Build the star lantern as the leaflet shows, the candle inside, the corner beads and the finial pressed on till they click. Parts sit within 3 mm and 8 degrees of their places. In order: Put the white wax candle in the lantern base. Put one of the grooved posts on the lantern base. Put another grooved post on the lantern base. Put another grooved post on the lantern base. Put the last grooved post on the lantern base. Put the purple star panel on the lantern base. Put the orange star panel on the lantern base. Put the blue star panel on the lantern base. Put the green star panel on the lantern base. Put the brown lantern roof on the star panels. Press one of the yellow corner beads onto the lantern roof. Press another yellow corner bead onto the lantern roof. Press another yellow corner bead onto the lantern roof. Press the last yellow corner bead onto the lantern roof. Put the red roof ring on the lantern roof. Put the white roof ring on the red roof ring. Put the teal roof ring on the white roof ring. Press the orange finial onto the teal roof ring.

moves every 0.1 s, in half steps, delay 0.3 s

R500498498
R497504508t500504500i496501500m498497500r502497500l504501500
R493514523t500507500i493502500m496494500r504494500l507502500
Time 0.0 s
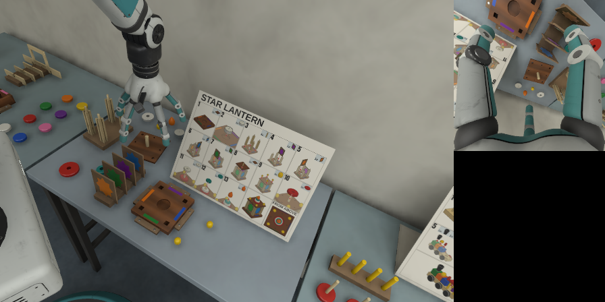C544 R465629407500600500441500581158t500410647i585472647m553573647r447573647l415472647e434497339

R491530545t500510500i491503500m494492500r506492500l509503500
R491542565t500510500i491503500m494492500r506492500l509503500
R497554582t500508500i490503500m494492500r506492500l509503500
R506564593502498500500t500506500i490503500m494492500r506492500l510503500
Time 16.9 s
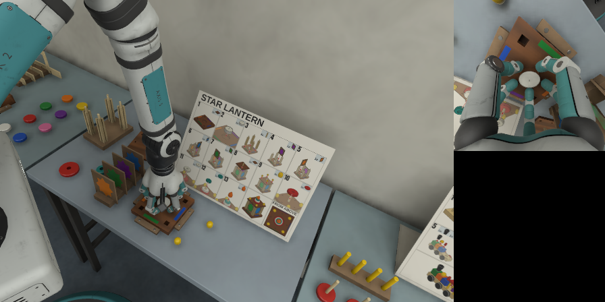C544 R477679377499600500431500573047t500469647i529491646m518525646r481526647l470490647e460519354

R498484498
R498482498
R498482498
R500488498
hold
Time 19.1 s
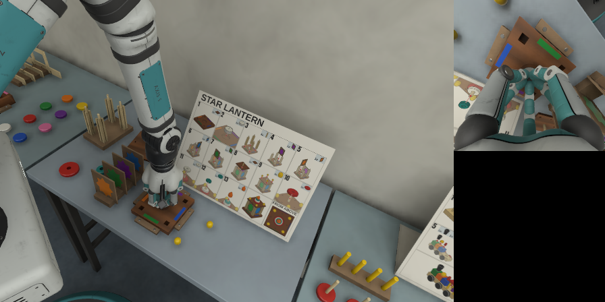C544 R477676377499600500431500573010t500487646i512496645m508511645r493510645l488496645e459516353

R500508498t500509495i488504492m492490493r508489492l512504492
Rt500507496i489504493r507490493
R498502498t500506497i490503494m494492494r506491494l510503494
R498496498
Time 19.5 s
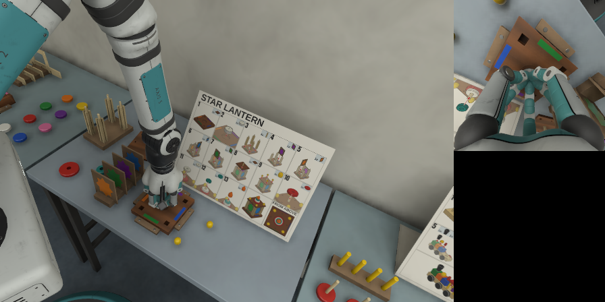C544 R477678377499600500432500573004t500490644i510497644m507509644r495508644l491497644e459517354

R498488498t500496503i504498503m502503503r497504503l496499503
R498478498i504499503
R500474498
R500478496
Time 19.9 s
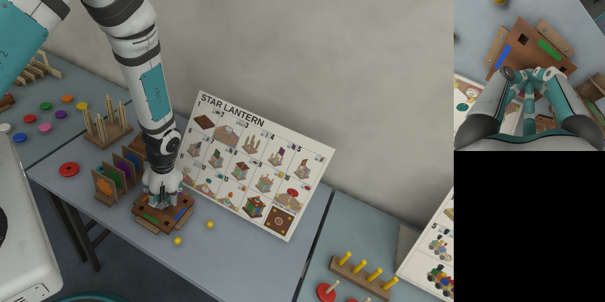C544 R477677377499600500432500573004t500489645i509497644m507508644r495508644l491497644e459517354

R500484496
hold
hold
hold
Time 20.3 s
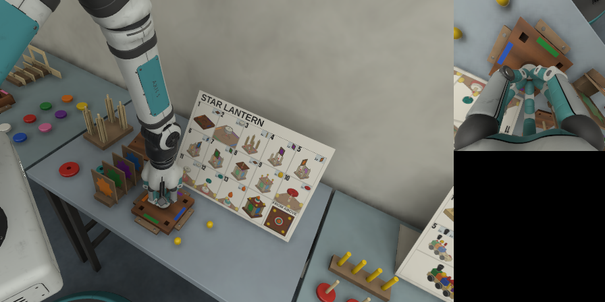C544 R477673377499600500431500573011t500486647i513496646m508511647r492511647l487496647e457514351

hold
R493486509t500497500i503499500m501502500r498502500l497499500
R485470525t500494500i506498500m503505500r496505500l493498500
R477454542500498500500t500491500i509497500m505508500r494507500l491497500
R470444555500494500500t500492500i509497500m505507500r495507500l491497500
R458434568500492500500
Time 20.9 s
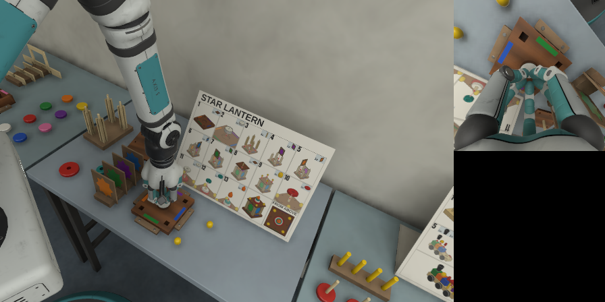C544 R477672378499600500432500573013t500486647i513496646m509511647r492512647l487496647e456513351

R449432579500490500500r498503500
R437444584502490500500
R424458584502488500500m501501500
R417470581500488502500
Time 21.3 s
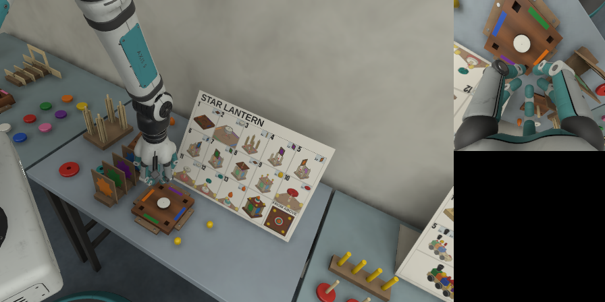C544 R470660390500600500429500570031t500476647i523493646m513519646r486519646l477493646e446507350

R413476579500488502500
R409480579502488500500
R409482577502488500500
R407484574502490500500
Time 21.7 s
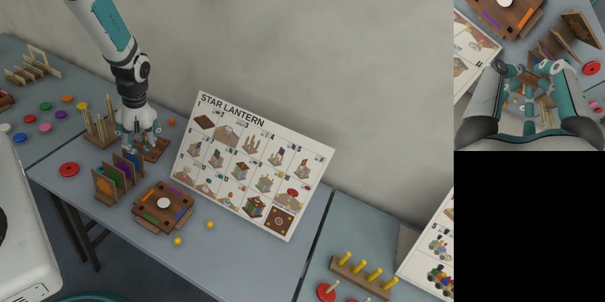C544 R454650408500600500423500564033t500475647i524492646m515520646r485520646l476492646e435505352

R410486573500492502500
R419490564500494502500
R430498551502496500500
R450506535502498500500
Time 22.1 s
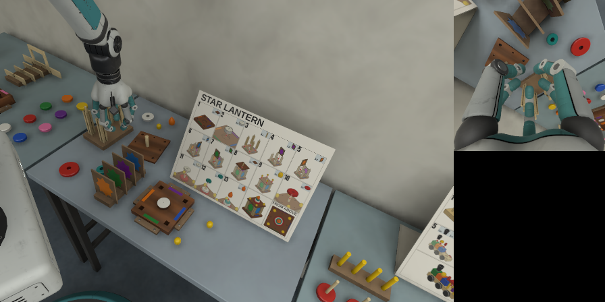C544 R434647425501600500418501558034t500475647i524492646m515520646r485520646l476492646e425508358

R470510521
R487508507
R496500502
hold
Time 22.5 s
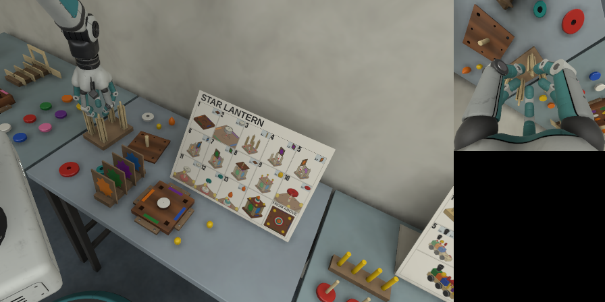C544 R419647437501600500416501555034t500475647i524492646m515520646r485520646l476492646e418512364

hold
R500512496
R500526496
R498534496
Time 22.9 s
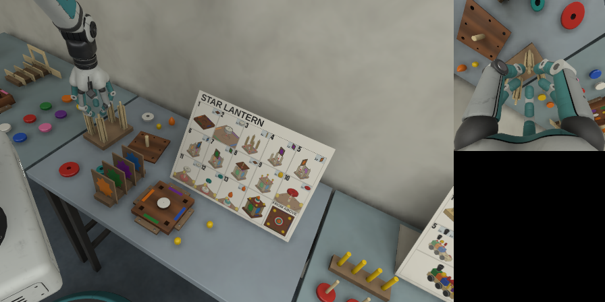C544 R417648439500600500416500555034t500475647i524492646m515520646r485520646l476492646e417514365

R498534498
R500530496502502500500
R500522496t500502500i499500500m499499500r501499500l501500500
R500514496
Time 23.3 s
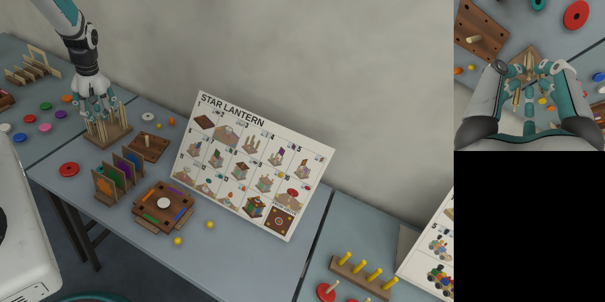C544 R417653438500600500416500555034t500475647i524492646m515520646r485520646l476492646e417516367

R498510498t500507497i491503496m494492496r506492496l509503496
Rt500501500i499500500m500499500r500499500l501500500
Rt500501500i499500500m499499500r501499500l501500500
Rt500508496i491503495m494492495r506492495l509503495
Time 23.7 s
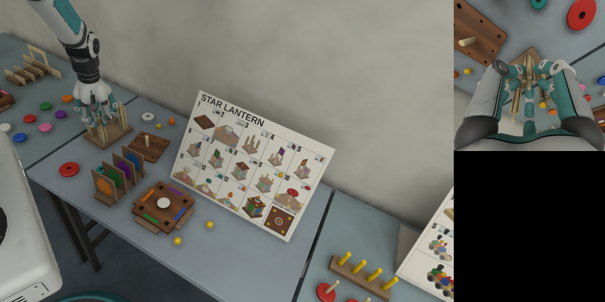C544 R417659438500600501417500555031t500477647i523492646m514519646r486519646l477493646e417519370

Rt500500501i501500501m501501501r499501501l499500501
Rt500501501i500500502m500500502r500500502l500500502
Rt500504498i496501499m497495498r503495498l505501498
Rt500521486i473509481m483476480r517476480l527509480
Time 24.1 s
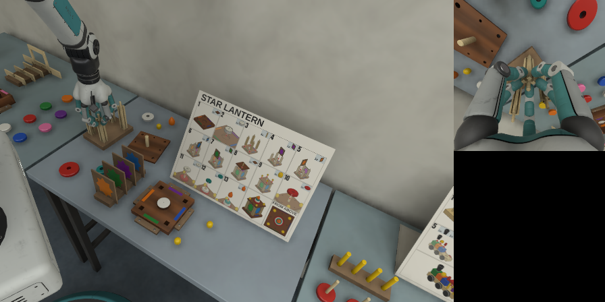C544 R417659438500600501417500555018t500483644i516495643m510514644r490514644l484495643e417520370

Rt500532475i460513462m475465461r525465461l540513462
Rt500534472i461512460m476465458r523466460l540513459
Ri462510463m480467463r521467463l539509463
Ri462509463
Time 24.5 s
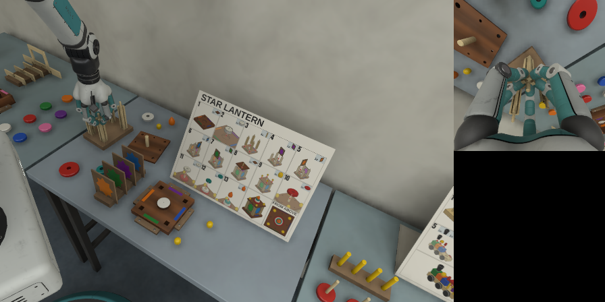C544 R417659438500600501417500555012t500484644i514497642m506512643r494511642l486497642e417520370

Rt500533473r520467462l539508463
hold
R500496498
R500484498
R500470496
R507462493t500533472i462508461m481466463r519466462l539508461
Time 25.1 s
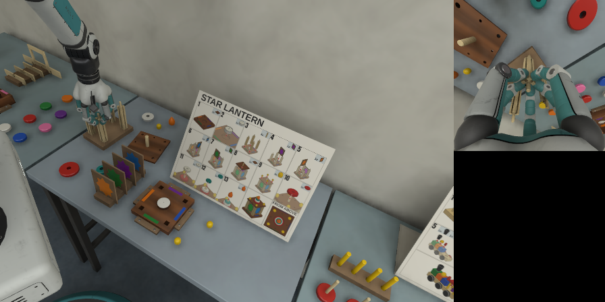C544 R417659438500600501417500555011t500485644i513498642m505512642r494511643l487497643e417520370

R517460488
R541466474
R565474459500498500500
R586478447m482466464r519467463
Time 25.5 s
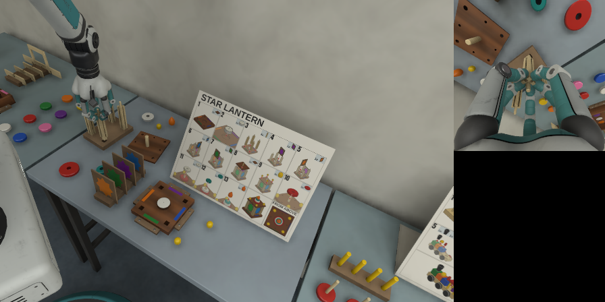C544 R418653438500600501417500555011t500484644i513498642m505511642r494511643l487497643e417517368

R601478439500498500500
R610480436500498500500
R612482436500496500500
R608486431i461508461m483466465r518467464
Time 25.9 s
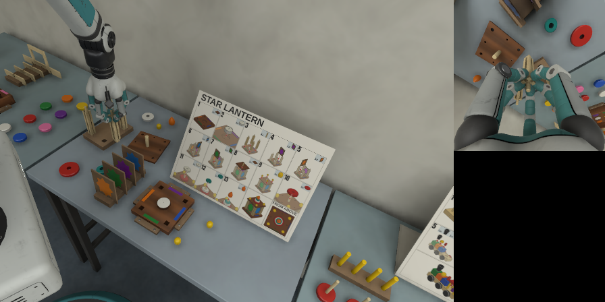C544 R434648429500600501416499555011t500484644i513498642m505511643r494511643l487497643e424510361

R603490423498496498500
R586496409
R570502395500496500500
R553506383
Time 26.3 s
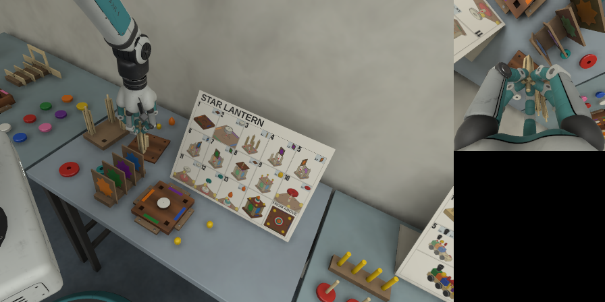C544 R455645417499600501415498553011t500484644i513498642m505511643r494511643l487497643e434505353

R542510378500498498500t500534471i461507460m484466465r517467465l540507460
R534514375
R531518379498498500500
R528520390498498500500m485467466r516467466
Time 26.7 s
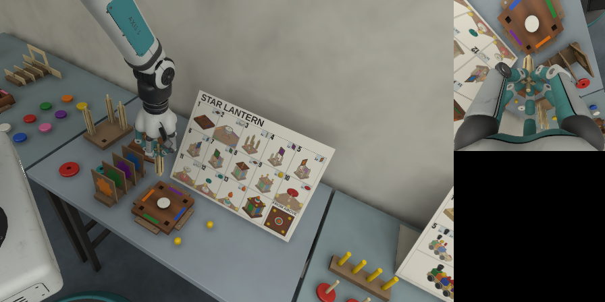C544 R472646392499600501414498551011t500484644i513498642m505511643r494511643l487497643e441500342

R524522410
R517526439
R508526465
R502516484t500534470i460507460m486467467r516467467
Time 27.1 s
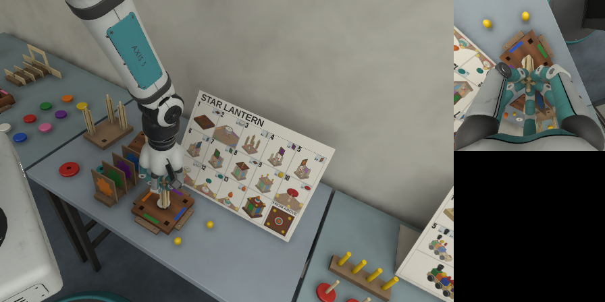C544 R479650368499600501413498549011t500484644i513497642m506511643r494511643l487497643e446497333

R501504494
hold
hold
R498502498500498500500i460507459m486467468r515467468
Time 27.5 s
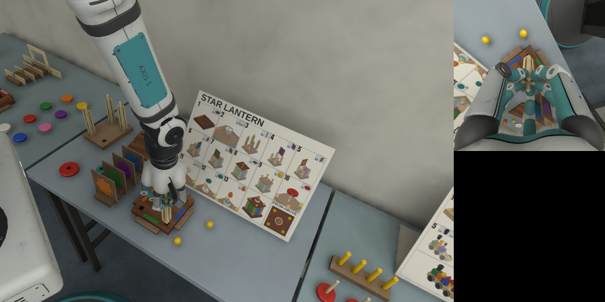C544 R481655362499600501413499549011t500484644i513497642m506511643r494511643l487497643e451499332

R498506498
R498506498
R498506498
R498506498m487467469r514467468l540507459
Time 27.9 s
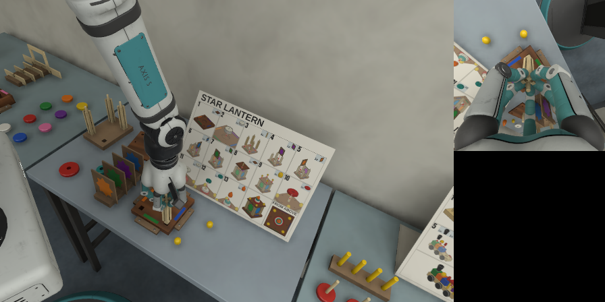C544 R481655362499600501413499549011t500484644i513497642m506511643r494511643l487497643e451499332

R498506498
R500506498
R500506496
R500508496t500535469m488467470r513467469l541506459
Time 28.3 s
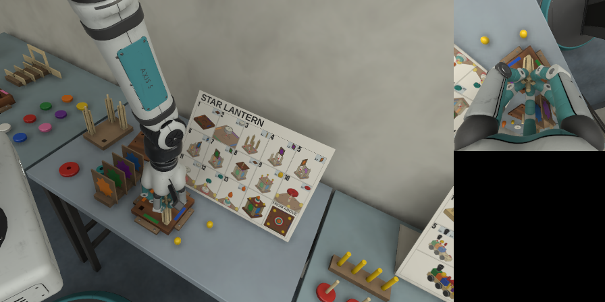C544 R481656362499600501413499549011t500484644i513497642m506511643r494511643l487497643e452500334

R500508496
R500506496
R500506498
Ri459506458m489467471r512467470
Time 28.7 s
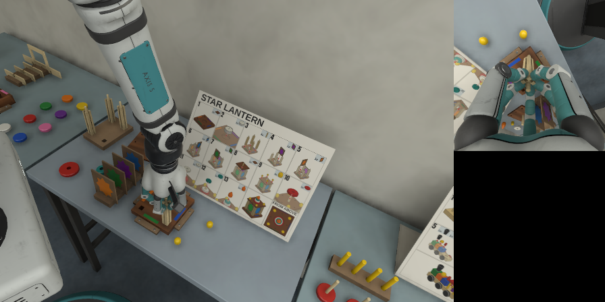C544 R481659362499600501413499549011t500484644i513497642m506511643r494511643l487497643e453501335

hold
R498498496
hold
hold
Rm490467471r511467471l541506458
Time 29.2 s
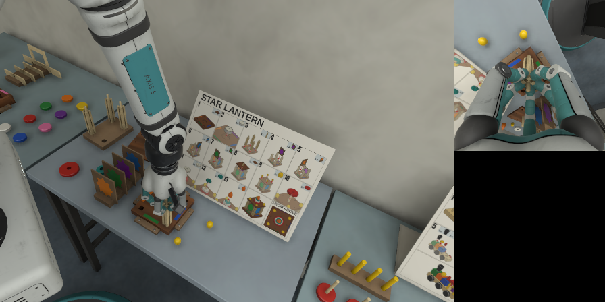C544 R481660362499600501413499549011t500484644i513497642m506511643r494511643l487497643e454502336

Rt500520486i476505482m493481487r508482487l525504482
Rt500501500i499500500m500499500r500499500l501500500
Rt500499500i501500500m500501500r500501500l499500500
hold
Rt500500499i500500499m500500499r500500499l500500499
Rt500500499m500500499r500500499
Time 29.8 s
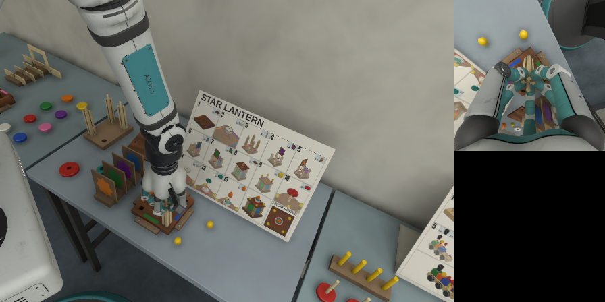C544 R481660362499600501413499549013t500483644i514497643m506512643r494512643l486497643e454502336

Rt500497500i503498500m502502500r498502500l497498500
Rt500497500l497498500
hold
Rt500498500i503498501m503503501r497504501l497498501
Rt500497501i504498502m505504502r495505502l496498502
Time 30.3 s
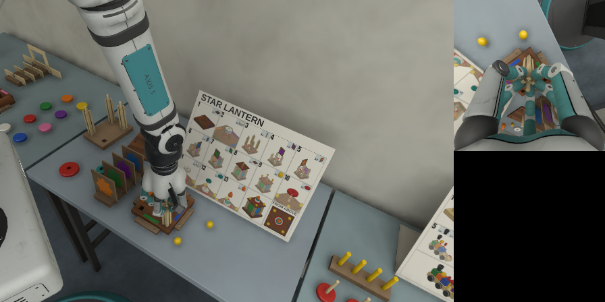C544 R481660362499600501413499549019t500480645i517496643m508514643r492514643l483496643e454502336

Ri505498503m505505503l495498503
Rt500497501i504498502r496503502
Rt500498501m502502501
Ri502499501l498499501
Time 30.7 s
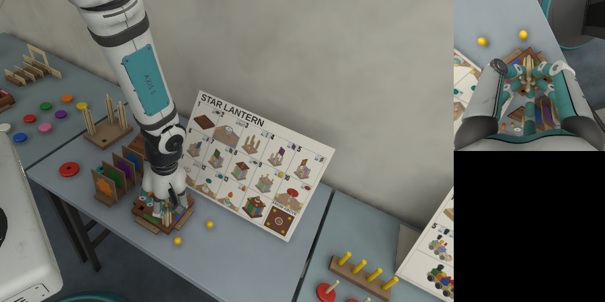C544 R481660362499600501413499549028t500477645i521494644m512517645r488518645l479494644e454502336

R500492498r499501501
R500478498m501501500
R498460496t500501499i498500499m499498499r501499499l502500499
R498448496t500505498i493502497m496494497r504494497l507502497
R495446510t500501500i498500500m499499500r501498500l502500500
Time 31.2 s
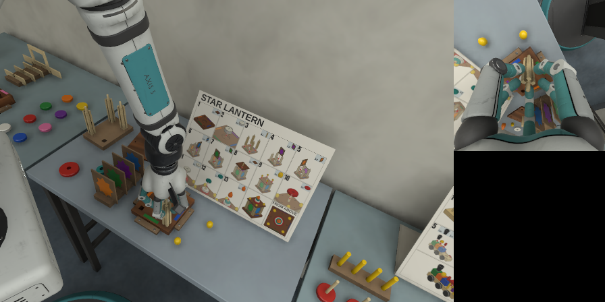C544 R481659362499600501413499549034t500474646i524492646m514520646r485520646l476492647e454502335

R484454532t500503499i495502498m497496498r504495498l506502498
R471466563t500498502i503499502m502503502r498503502l497499502
R456476590t500498501r498503501
R444484607500502500500
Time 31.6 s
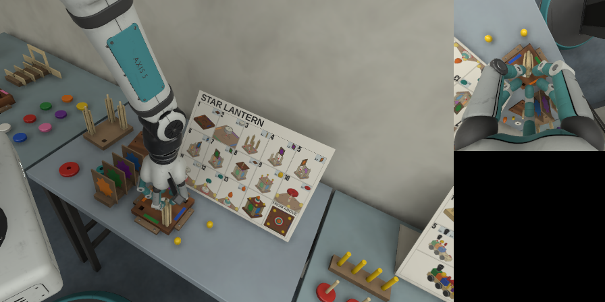C544 R480649363500600501413499549027t500477645i520493645m512517645r487517645l479493645e447496329

R437492614
R435496616502504502500l499500500
R435496616502504502500i501500500
R437496618502504500500
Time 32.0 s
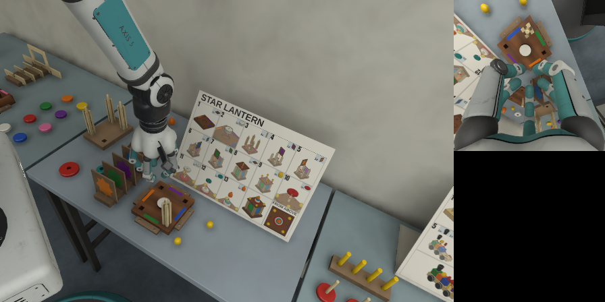C544 R472644381500600500413500549032t500475646i523493647m514519646r486519646l477492647e440496334

R435498618502504500500
R435500618
R435500618502504500500
R437500618
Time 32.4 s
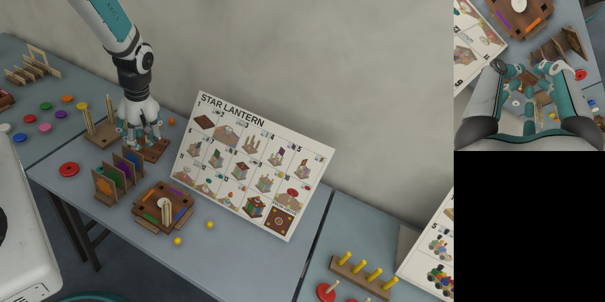C544 R458643406500600500414500551033t500475646i524492647m514520647r486520646l477492647e435501347

R437500616502502502500
R440502610502502502500
R445506597
R458512574
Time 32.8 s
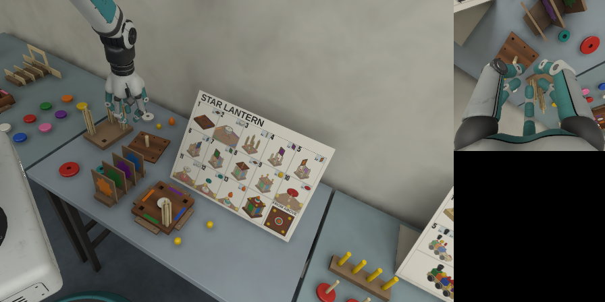C544 R443644432501600500416500554033t500475646i524492647m514520647r486520646l476492647e429510360

R473518547
R485516525
hold
hold
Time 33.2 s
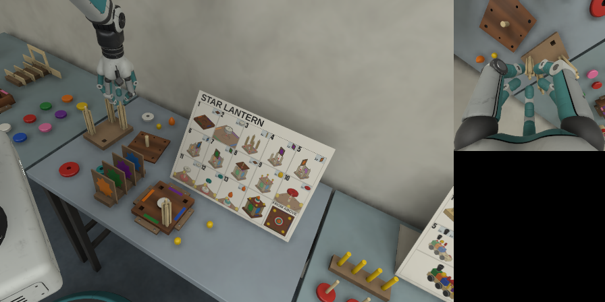C544 R431645454500600500416500554033t500475646i524492647m514520647r486520646l476492647e424522372

hold
R500498498
R500500498
R500512498500502500500
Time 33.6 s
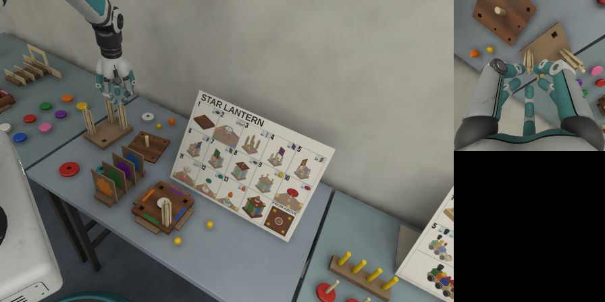C544 R429648457500600500416499554033t500475646i524492647m514520647r486520646l476492647e423525374

R500524496
R500532498500502500500
R500532498
R500530496
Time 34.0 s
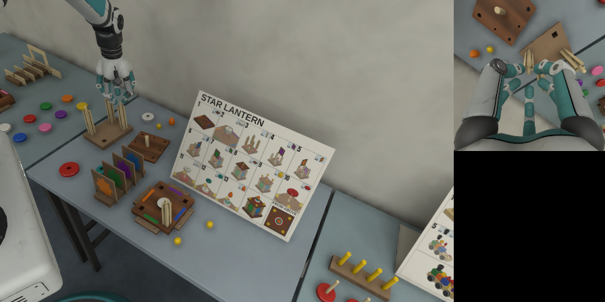C544 R429649457500600500416499555033t500475646i524492647m514520647r486520646l476492647e423526375

R500522496t500501500i498501500m499498500r501499500l502501500
R500516498t500502500i496501499m498497499r502497499l504501499
R498508498t500510495i485505492m491488492r509488493l515505492
R498502498t500502500i499500500m499499500r501499500l501500500
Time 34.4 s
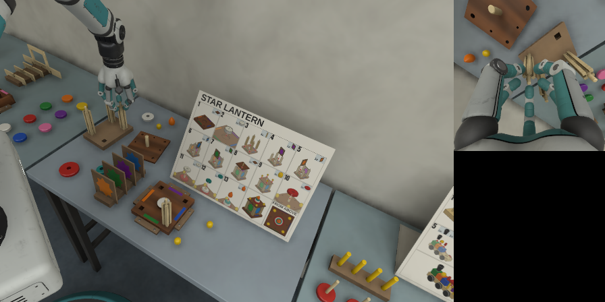C544 R430656457499600500417499556033t500475646i524492647m514520647r486520646l476492647e423530377

Rt500505498i493502497m496494497r504495497l507502497
Rt500513494i482506489m490485490r510486490l518506489
Rt500527481i465511470m479471470r521471471l535511470
Rt500531474i460512459m477468461r522468462l540512459
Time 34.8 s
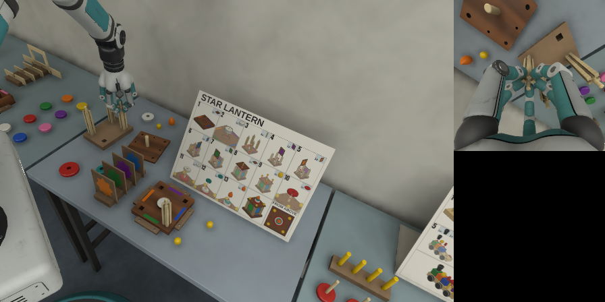C544 R430659457499600500417499555018t500481644i516495643m509513643r490514643l484495643e423531378

Ri462511461m479469463r519469466l539510461
Rt500530476m480468463
Rl539509461
hold
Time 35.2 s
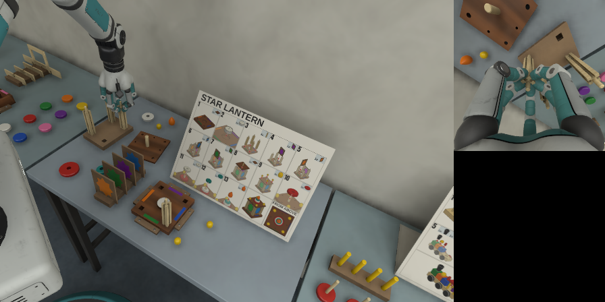C544 R430659457500600500417499555011t500484643i513497642m506511642r495511641l487497642e423532378

R500496496
R500484496
R500470496
R505460490
R513460477i462510461m481468463r517468466l539508461
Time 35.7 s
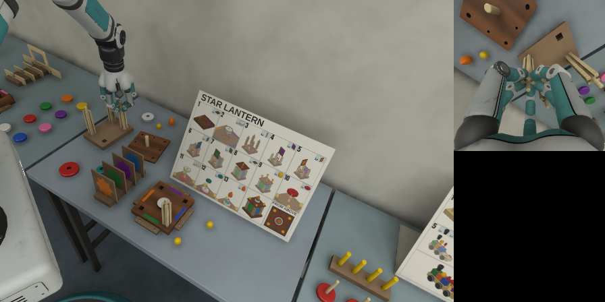C544 R430659457499600500417499555011t500484643i513497642m506511642r495511641l487497642e423531378

R529470453
R546482429
R564488408500498500500
R574488397500496500500
